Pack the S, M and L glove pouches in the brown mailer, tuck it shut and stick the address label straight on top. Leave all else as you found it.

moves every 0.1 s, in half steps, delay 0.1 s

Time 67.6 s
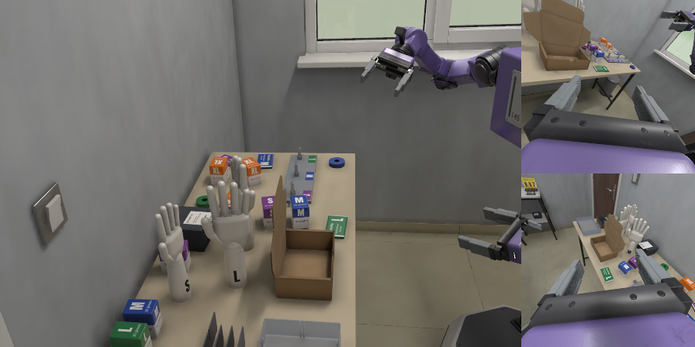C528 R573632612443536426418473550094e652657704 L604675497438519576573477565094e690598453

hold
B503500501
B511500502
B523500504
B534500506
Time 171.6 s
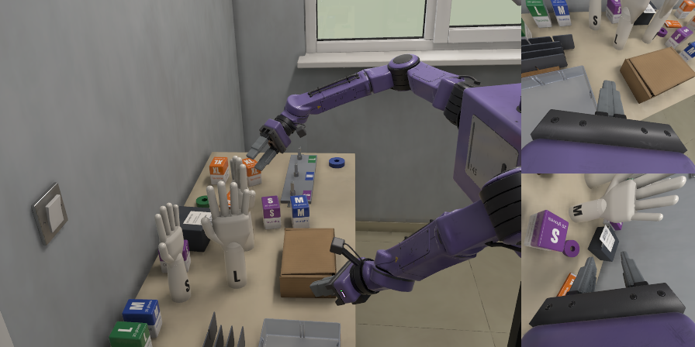C528 R482680599437550441464413466045e597630635 L515696476436559549560498580000e579601401

hold
hold
R483516484 L509502534497508499500
R465534469 L516506568496516497500
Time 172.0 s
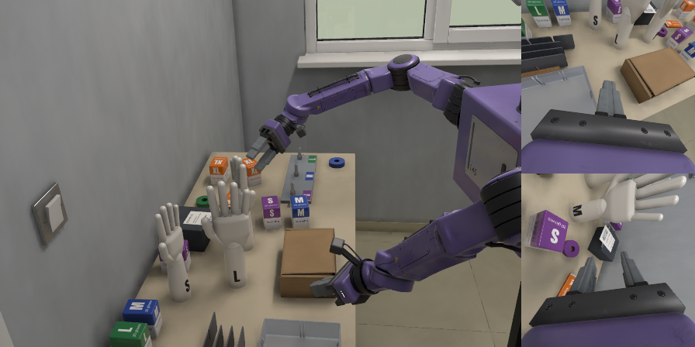C528 R481680599437550441464413466045e597630634 L515696477436559550560498580000e579601402

R446554450 L522512604494526494500
R435564442 L525514623493530495500
R429568436 L528516633492532493500
R431568435 L529514632493532495500e457494602
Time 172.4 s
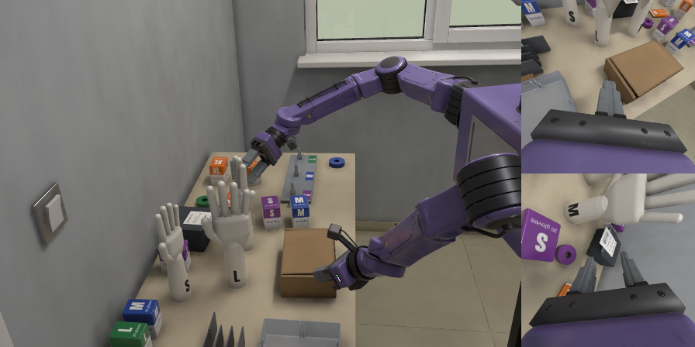C528 R472690590437550440464413466045e584631629 L519698495446563556572499570000e571600414

R439558442 L531516626493532495500
R451548451500500500500 L531518622493530495500
R468532470 L527520615494528497500
L525524607494524497500
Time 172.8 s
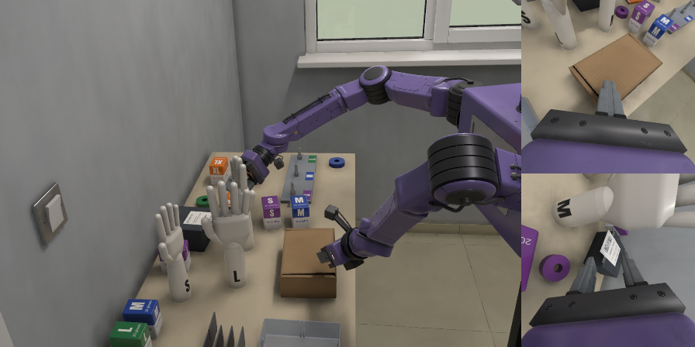C528 R463699581437550440464413466045e574635621 L524702517459567562583500555000e566600430

R494506494 L521530582496518497500
L514536556497512499500
L507538530
L503538514
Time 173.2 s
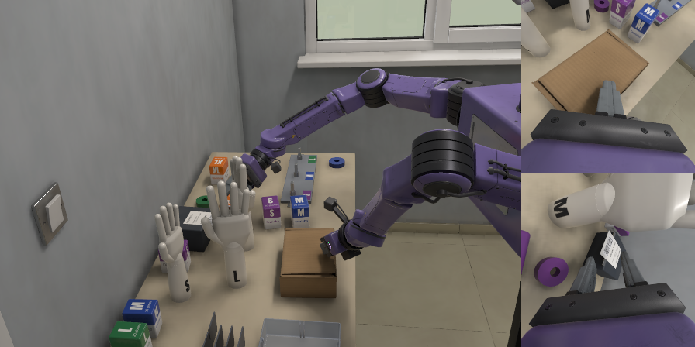C528 R462699581437550440464413466045e573636621 L526706526463568563587500550000e563605439

L503528505
hold
hold
hold
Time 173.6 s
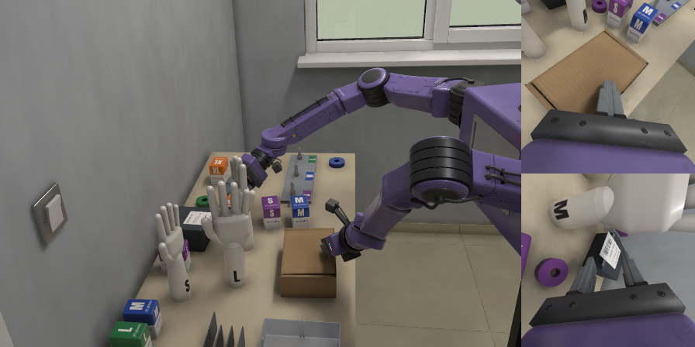C528 R463698581437550440464413466045e573636620 L526707527462566564587501550000e562607439

hold
hold
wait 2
R492504502 L501524497
hold
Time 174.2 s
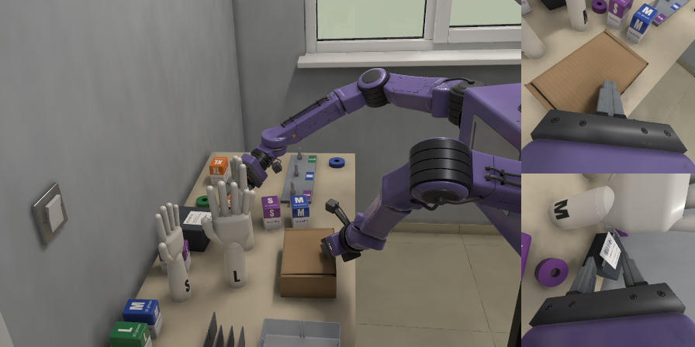C528 R463699581437550440464413466045e573636620 L526707527462566565587501550000e562607439

hold
hold
hold
R487522493500500500497 L498496496
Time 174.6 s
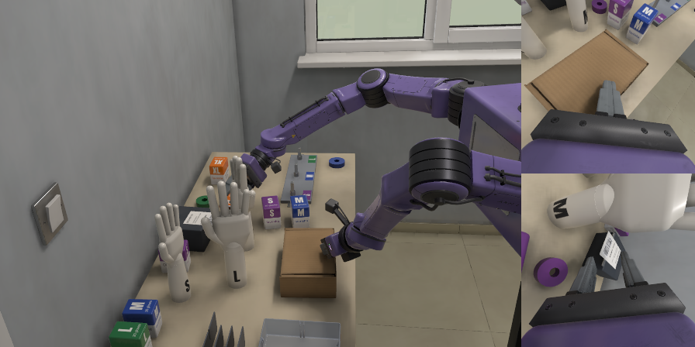C528 R462699581437550440464413466045e572636620 L526707527462566565587501550000e562607439

R478540484 L492470493
R468550474 L466458484
R465544469 L440456473
R468530465 L423470462
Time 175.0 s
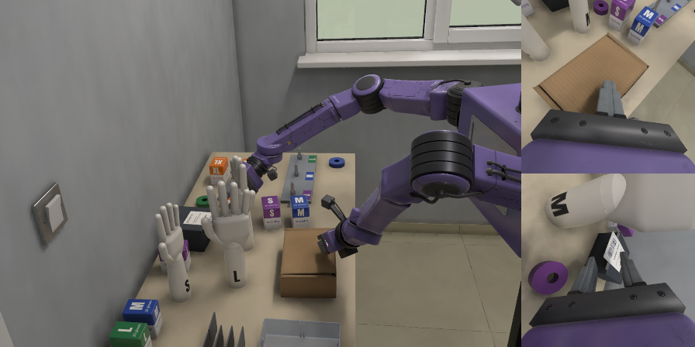C528 R457706577437550440464413466042e568640615 L520702524464568563587500550000e564603437

R470518466500502500485 L413480456
R478510476 L417488458
R487502489500500500482 L428494466
R495494498 L452496478
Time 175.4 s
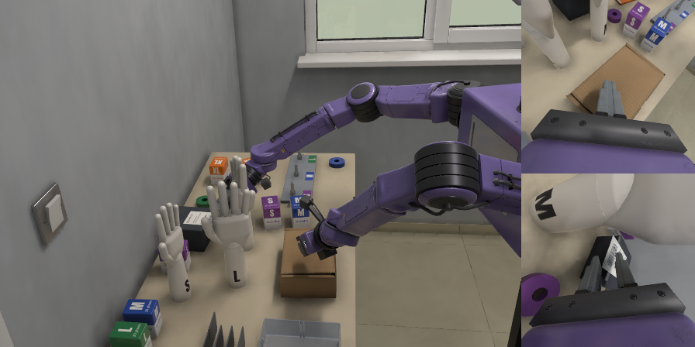C528 R454708574437550440464413466009e564643610 L507700518464568564587500549000e563606432

R500486500500500500491
R500480500 L493498495500500500500
R503486501
R500488500
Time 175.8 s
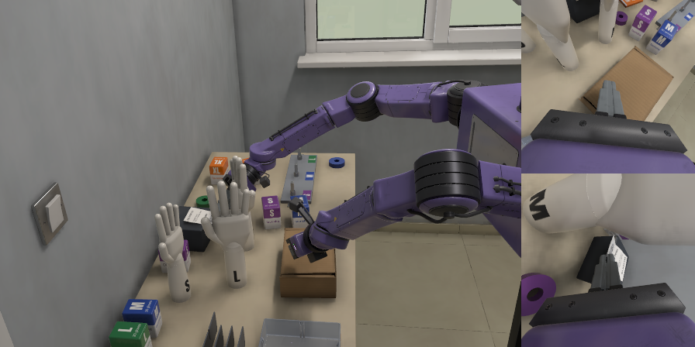C528 R454705574437549440464413466000e564641611 L505699517464568564587500549000e563608430

hold
hold
hold
hold
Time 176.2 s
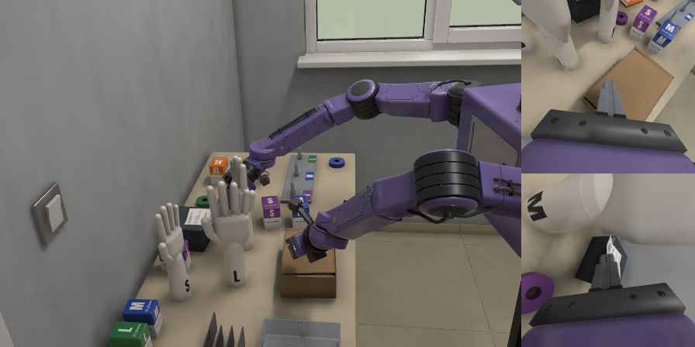C528 R454704574437550440464413466000e564641611 L505699517464568564587500549000e563608430

hold
hold
R503498501
R504498500
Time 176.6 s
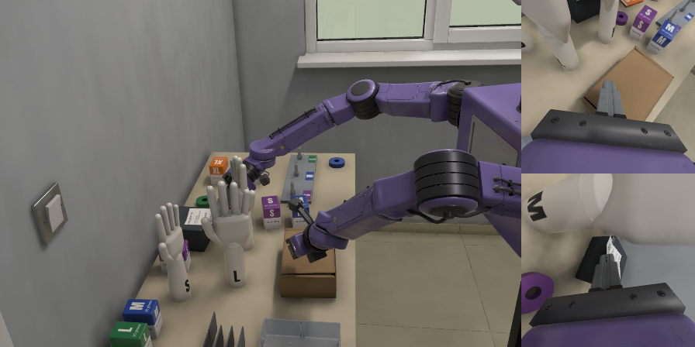C528 R454704574437550440464413466000e564641611 L505699517464568564587500549000e563608430

hold
hold
hold
hold
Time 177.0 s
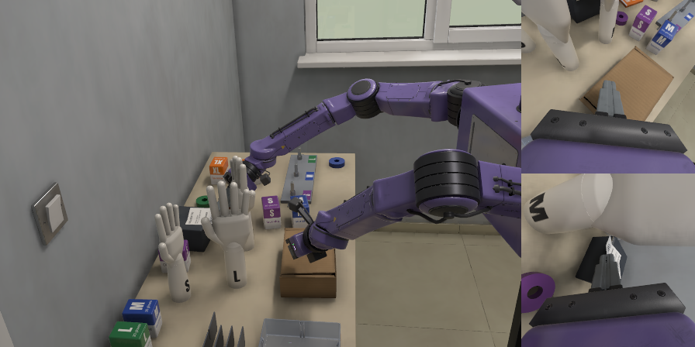C528 R455704574437550440464413466000e565640612 L505699517464568564587500549000e563608430

R501478502
R503458505
R510436519499500498500
R522430536496500497500
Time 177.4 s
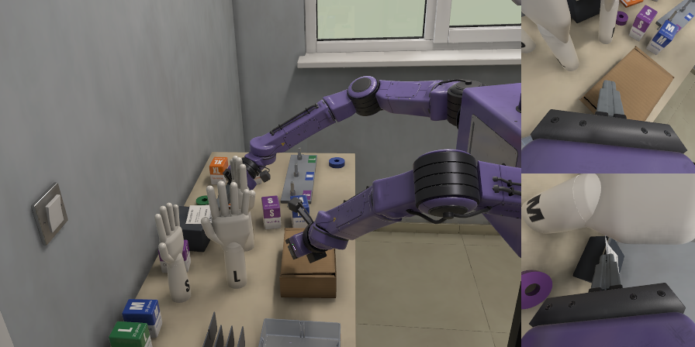C528 R455699574437550440463413466000e566637614 L505699517464568564587500549000e563608430

R538436563494502494500
R556450584491502491500
R581468588489504488500e580482566
R602480581487504484500
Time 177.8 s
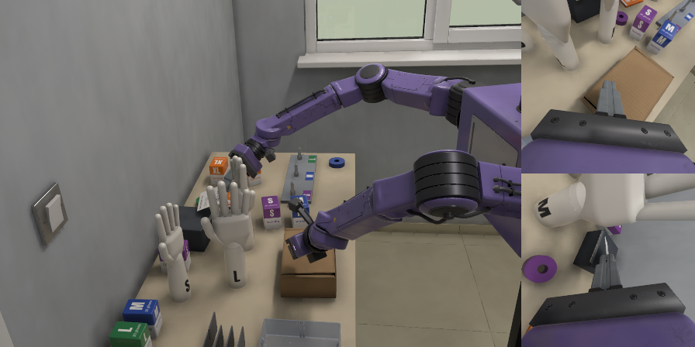C528 R465690588438550439458414471000e575631622 L505699517464568564587500549000e563608430

R625488556488506482500
R639492528490506481500
R645498491488506482500
R642502460488504482500
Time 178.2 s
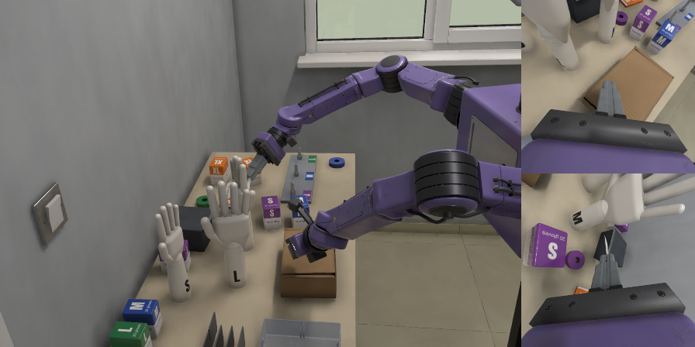C528 R486688592441552439449417478000e594630633 L505699517464568564587500549000e563608430

R633504431487504484500
R623504412485504485500
R609502394484504488500
R596500383482502492500e556516507
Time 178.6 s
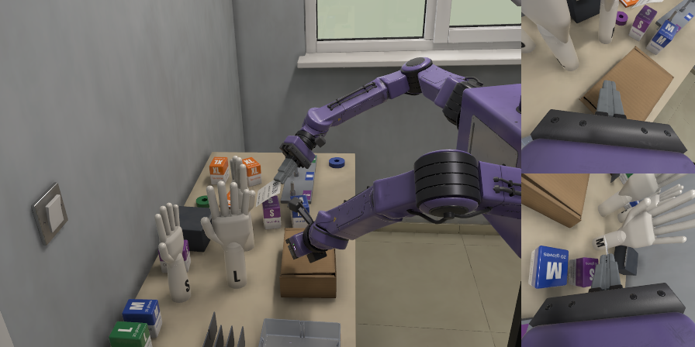C528 R505689579443552436442420486000e612635638 L505699517464568564587500549000e563608430

R583500372481502494500
R571500365479502495500
R560502362478500496500
R554500363476500497500
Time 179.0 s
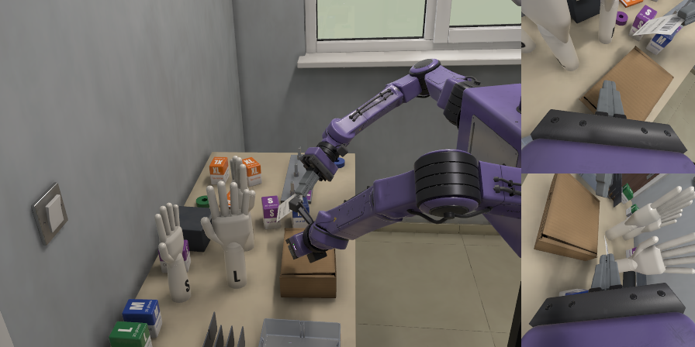C528 R515689560444547432440420494000e614635638 L505699517464568564587500549000e563608430

R547504371476502497500
R542506380475502495500
R536506397478502496500
R529508419481500494500e433490486
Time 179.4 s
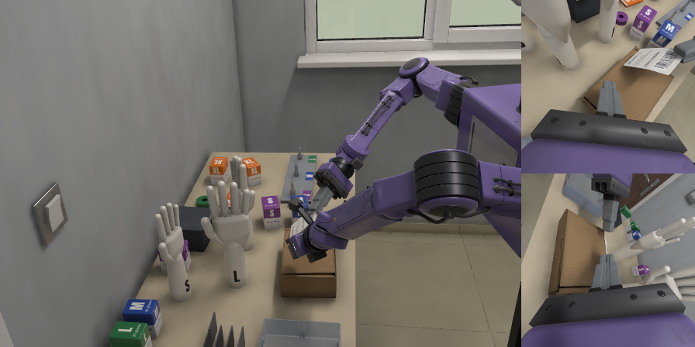C528 R522690540444539427438421506000e605634637 L505699517464568564587500549000e563608430

R519506447
R510502472492500498500
R506500490497500499500
hold
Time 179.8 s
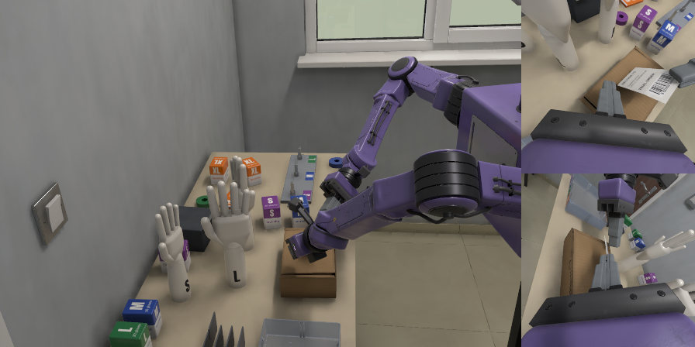C528 R524691534444536425437423510000e599633635 L505699517464568564587500549000e563608430

hold
hold
R496520497 L503508530
R495538496 L504516559
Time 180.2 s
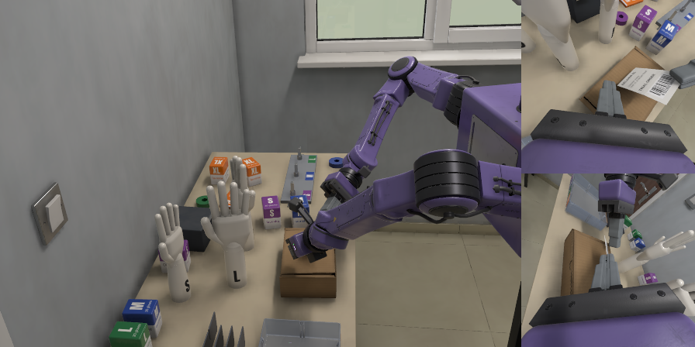C528 R524692533444536425437423510000e599633635 L506700519464568564587500549000e563608431

R497554495 L506532574
R499558498 L504540566
R504554498 L505534543
R505548497
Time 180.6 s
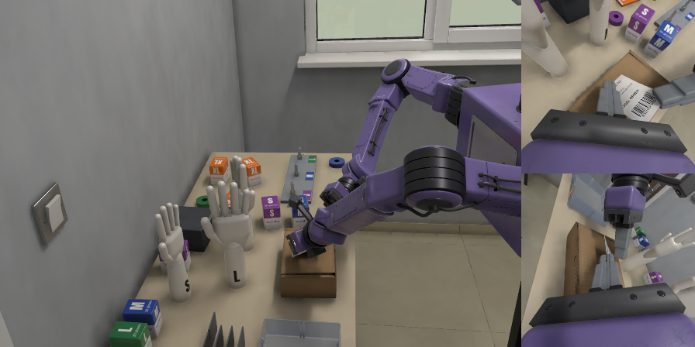C528 R524701533444535425437423510000e593634633 L506705529464568563587500549000e561612441

R505534497
hold
R503508501
hold
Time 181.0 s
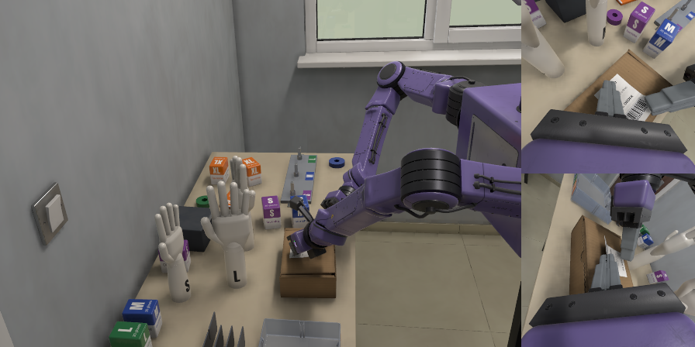C528 R525705533444535425437423510000e590635632 L506706529464568564587500549000e560612442

hold
L500500500
L500502500
L500506500
L500510500
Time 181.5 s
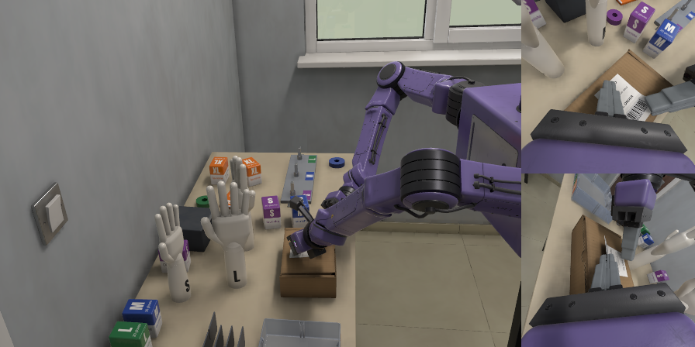C528 R525705533444536425437423510000e590635632 L506706529464568564587500549000e560613442

L500510500
L500510500
L500512500
L500512500
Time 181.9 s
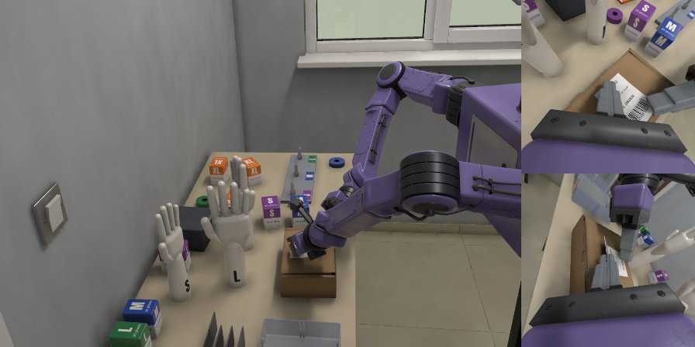C528 R525705533444536425437423510000e590635632 L506707529463568564587500550000e560614442

hold
L502512499
hold
hold
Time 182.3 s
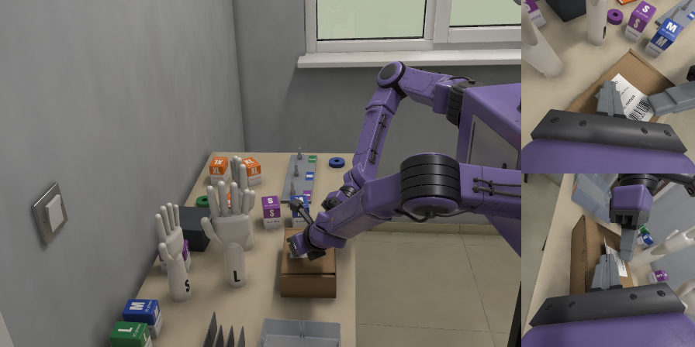C528 R525705533444536425437423510000e590635632 L506707529463567564587500550000e560614441

R500500500500500500510
R500500500500500500507
hold
R497500499
R496496500500500500511
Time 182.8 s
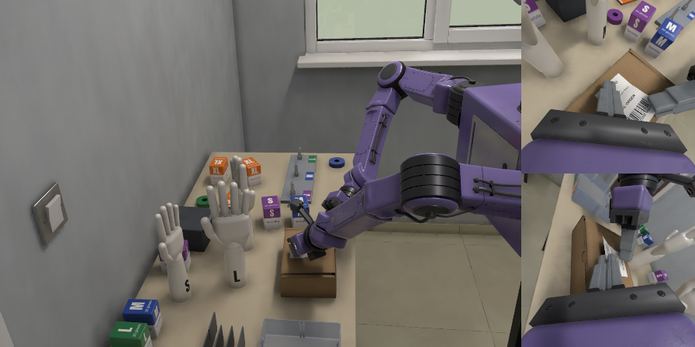C528 R525704533444535425437423510004e590635632 L506707529463567564587500550000e560614441

R493490499
R502488499
R515488499
R537492496
